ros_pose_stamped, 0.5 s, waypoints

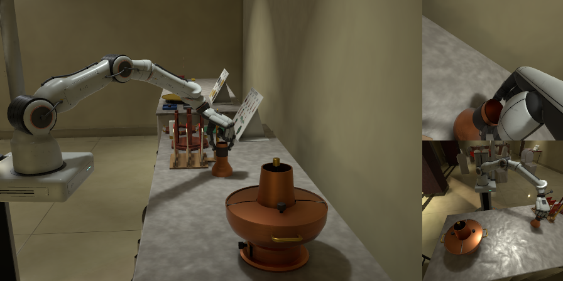R 647 592 133, 2 1 -100, 100 0 2, 30, tips 21 30 176, 20 100 178, 9 63 89, -14 60 80, -31 59 73. Base. Camera 694 -1281 688, -5 96 -27, 100 5 -1
pose: {position: {x: 0.6475, y: 0.5922, z: 0.1328}, orientation: {x: 0.708, y: 0.706, z: 0.007, w: 0.004}}
gripper: {position: 0.0302}
thumb: {thumb_x: 0.0209, thumb_y: 0.0301, thumb_z: 0.1765}
index: {index_x: 0.0203, index_y: 0.1001, index_z: 0.1777}
middle: {middle_x: 0.0092, middle_y: 0.0631, middle_z: 0.0891}
ring: {ring_x: -0.0144, ring_y: 0.0602, ring_z: 0.0802}
little: {little_x: -0.0310, little_y: 0.0593, little_z: 0.0727}
base: {forward: 0.0000, left: 0.0000, turn_left: 0.000}

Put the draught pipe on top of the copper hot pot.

pose: {position: {x: 0.6609, y: 0.5228, z: 0.1828}, orientation: {x: 0.708, y: 0.706, z: 0.007, w: 0.004}}
gripper: {position: 0.0150}
thumb: {thumb_x: 0.0233, thumb_y: 0.0578, thumb_z: 0.1696}
index: {index_x: 0.0246, index_y: 0.0716, index_z: 0.1700}
middle: {middle_x: 0.0092, middle_y: 0.0641, middle_z: 0.0884}
ring: {ring_x: -0.0144, ring_y: 0.0610, ring_z: 0.0790}
little: {little_x: -0.0304, little_y: 0.0593, little_z: 0.0725}
